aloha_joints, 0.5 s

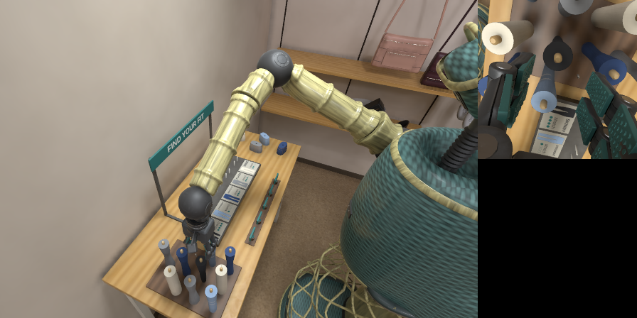R joints 117 0 62 96 -62 -62 -3, 628 236 222, 0 0 -100, 100 -8 0, 56. Torso joints 720. Camera 413 579 963, 21 -71 -67, -95 -32 4
[2.050, -0.003, 1.078, 1.683, -1.090, -1.084, -0.051, 0.50, 0.720]

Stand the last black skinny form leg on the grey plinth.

[2.033, -0.041, 1.072, 1.656, -1.092, -1.068, -0.040, 0.50, 0.720]
